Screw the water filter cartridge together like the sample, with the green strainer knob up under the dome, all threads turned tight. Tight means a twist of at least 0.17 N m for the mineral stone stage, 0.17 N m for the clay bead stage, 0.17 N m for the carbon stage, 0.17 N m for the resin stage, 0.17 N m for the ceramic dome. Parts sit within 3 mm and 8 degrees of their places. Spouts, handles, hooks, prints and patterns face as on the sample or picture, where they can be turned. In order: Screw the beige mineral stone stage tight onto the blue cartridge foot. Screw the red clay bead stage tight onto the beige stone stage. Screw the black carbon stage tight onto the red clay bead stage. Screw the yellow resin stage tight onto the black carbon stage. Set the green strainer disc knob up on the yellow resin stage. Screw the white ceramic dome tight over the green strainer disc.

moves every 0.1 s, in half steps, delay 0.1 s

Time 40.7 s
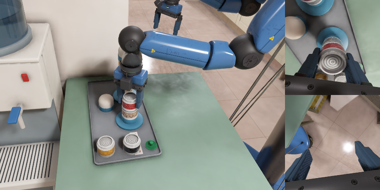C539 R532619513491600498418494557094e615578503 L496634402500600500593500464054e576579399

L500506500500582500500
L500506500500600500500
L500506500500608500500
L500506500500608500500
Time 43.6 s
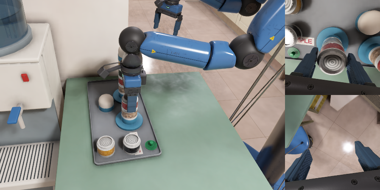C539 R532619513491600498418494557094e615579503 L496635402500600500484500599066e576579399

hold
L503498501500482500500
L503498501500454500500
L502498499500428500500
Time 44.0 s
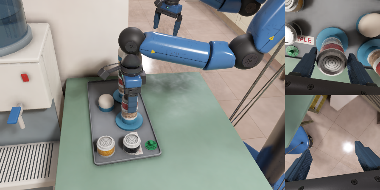C539 R532619513491600498418494557094e614579503 L496635402500600500474500597066e576579399

L499498498500408500500
L500500500500400500500
L500500500500398500500
L500498500500398500500
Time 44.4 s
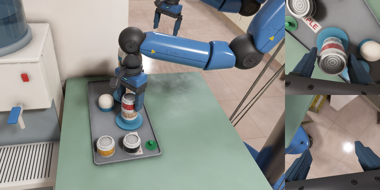C539 R532619513491600498418494557094e615579503 L496635402500600500413500548066e576579399

L500498500500396500500
L500498500500396500500
L500498500500396500500
L500498500500396500500
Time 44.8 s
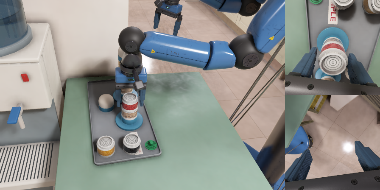C539 R532619513491600498418494557094e615579503 L496634402500600500404500471066e576579399

L500500500500398500500
L500500500500398500500
L500500500500396500500
L500498500500404500500
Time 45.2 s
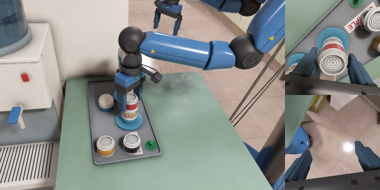C539 R532619513491600498418494557094e615579503 L496635402500600500454500411066e576579399

L502498499500416500500
L502498499500442500500
L500500500500474500500
hold
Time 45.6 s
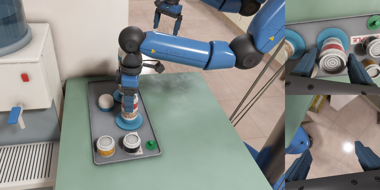C539 R532619513491600498418494557094e615579503 L496634402500600500496500400066e576579399

hold
L500500500500502500460
L500500500500502500460
L502498499500500500460
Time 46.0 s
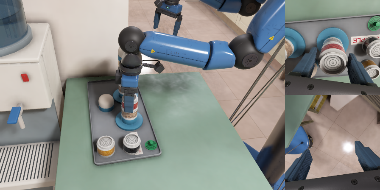C539 R532619513491600498418494557094e615579503 L496634402500600500496500400066e576579399

hold
L501500502500500500460
L501500502500500500490
L501500502500516500490
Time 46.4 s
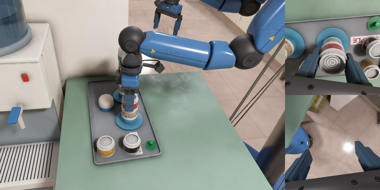C539 R532619513491600498418494557094e615579503 L496634402500600500496500400054e576579399

L500500500500544500490
L500500500500570500500
L500500500500590500500
L500502500500602500500
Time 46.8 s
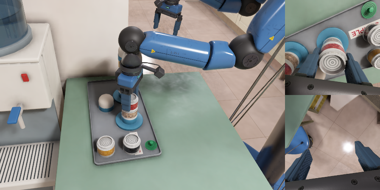C539 R532619513491600498418494557094e615579503 L496634402500600500449500414054e576579399

L500502500500606500500
L500502500500606500500
L500502500500606500500
L500502500500604500500
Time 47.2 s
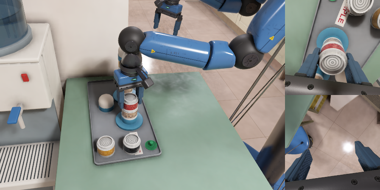C539 R532619513491600498418494557094e615579503 L496634402500600500402500479054e576579399

L500502500500604500500
L500504500500606500500
L500504500500606500500
L500504500500604500500
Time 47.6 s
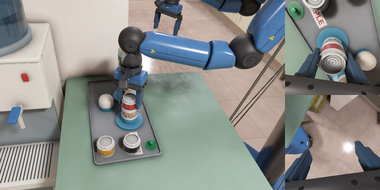C539 R533619513491600498418494557094e615578503 L496635402500600500417500556054e576578399

L500504500500604500500
L500504500500596500500
L500504500500580500500
L500504500500554500500
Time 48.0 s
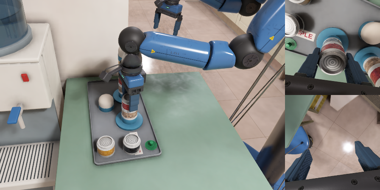C539 R533619513491600498418494557094e615579503 L496635402500600500474500597054e576579399

hold
L500504500500504500500
hold
hold
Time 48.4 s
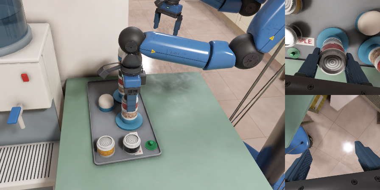C539 R533619513491600498418494557094e615579503 L496635402500600500484500599054e576579399

L500500500500500500500
hold
hold
hold
L500500500500500500500
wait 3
L500500500500500500512
hold
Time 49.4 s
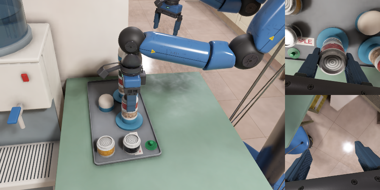C539 R532619513491600498418494557094e615579503 L496635402500600500485500599054e576579399

hold
hold
hold
hold
L500498500500492500500
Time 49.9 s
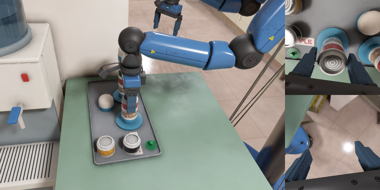C539 R532619513491600498418494557094e615579503 L496635402500600500485500599066e576579399

L500500500500464500500
L503502501500436500500
L503502501500416500500
L500500500500402500500
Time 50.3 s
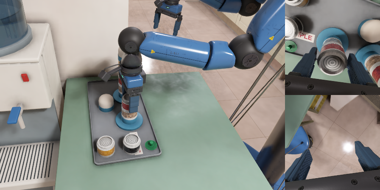C539 R532619513491600498418494557094e615579503 L496635402500600500459500591066e576579399

L500498500500398500500
L500498500500398500500
L500500500500398500500
L500500500500396500500
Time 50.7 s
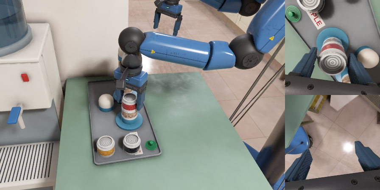C539 R532619513491600498418494557094e615579503 L496635402500600500407500538066e576579399

L500498500500396500500
L500498500500398500500
L502498499500398500500
L502500499500396500500
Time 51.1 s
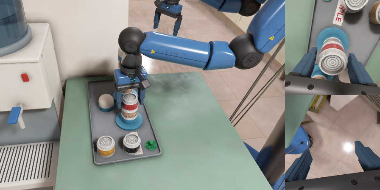C539 R532619513491600498418494557094e615579503 L496635402500600500408500460066e576579399

L500500500500396500500
L500498500500400500500
L500498500500412500500
L501500502500430500460
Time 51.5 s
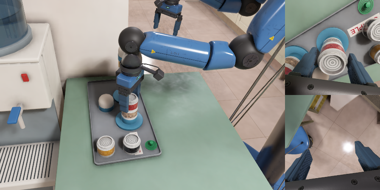C539 R532619513491600498418494557094e615579503 L496635402500600500464500407066e576579399

L501500502500462500460
L500500500500488500460
L500498500500498500460
L500498500500500500460
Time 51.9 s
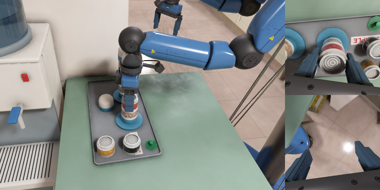C539 R532619513491600498418494557094e615579503 L496635402500600500496500400054e576579399

L500500500500500500490
L500500500500508500490
L500502500500532500490
L500504500500558500500
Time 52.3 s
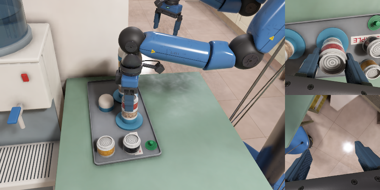C539 R532619513491600498418494557094e615579503 L496635402500600500490500400054e576579399

L500506500500578500500
L500508500500594500500
L500512500500600500500
L500514500500600500500
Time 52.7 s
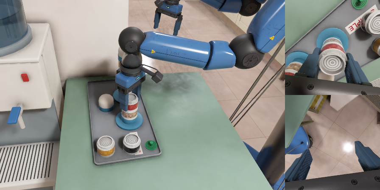C539 R533619513491600498418494557094e615578503 L496635402500600500434500425054e576578399

L500518500500600500500
L500520500500600500500
L502522499500600500500
L502524499500598500500
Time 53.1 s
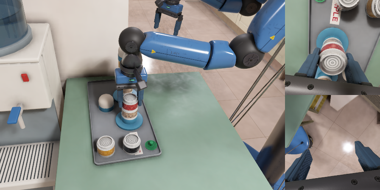C539 R533619513491600498418494557094e615578503 L496635402500600500400500501054e575578399

L502524499500590500500
L500524500500578500500
L500524500500562500500
L502524499500548500500
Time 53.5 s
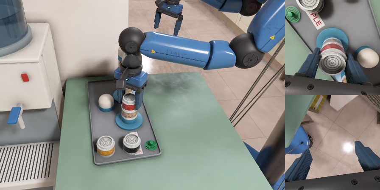C539 R533619513491600498418494557094e615578503 L496635402500600500414500551054e575578399

L502524499500530500500
hold
hold
L503512498
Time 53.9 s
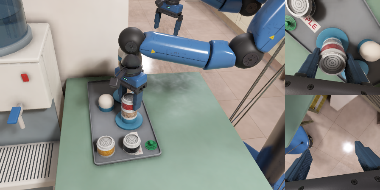C539 R533619513491600498418494557094e615579503 L496635402500600500423500564054e575578399

L503502498500504500517
hold
hold
hold
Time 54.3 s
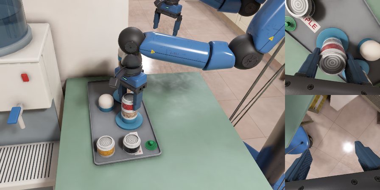C539 R532619513491600498418494557094e614579503 L496635402500600500424500565064e576579399

L502500499
L500498500
L500496500500496500500
L500488500500476500500
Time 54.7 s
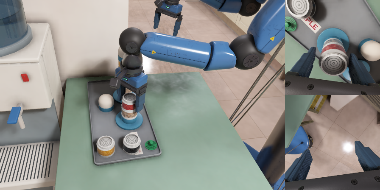C539 R532619513491600498418494557094e614579503 L496635402500600500424500565071e576579399

L500476500500452500500
L500454500500424500500
L504440495500402500500
L517452479500396500500
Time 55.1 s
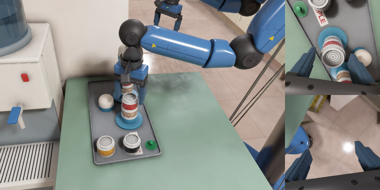C539 R532619513491600498418494557094e614578503 L496626401499600500401499515071e576579399

L532476460500394500500
L537508447502392499500
L534532442502392499500
L521542441499394498500
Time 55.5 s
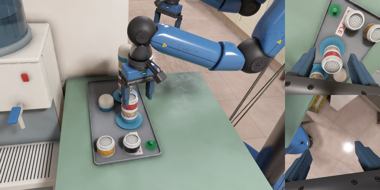C539 R532619513491600498418494557094e614579503 L503625392499600500416500446071e581580397

L506546439499394498500
L490544440500392500500
L480538444500392500500
L478530452500394500500
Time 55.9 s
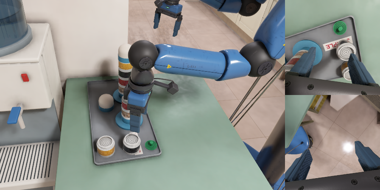C539 R532619513491600498418494557094e615579503 L503635379500600500483500401071e582581393

L482526462498398501500
L488516474498416501500
L493508485500438500500
L496502493500466500500
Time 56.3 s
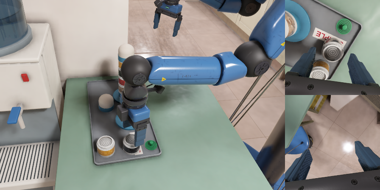C539 R532619513491600498418494557094e615579503 L500640371500600500551500414071e578579390

hold
hold
L500516500
L498532501
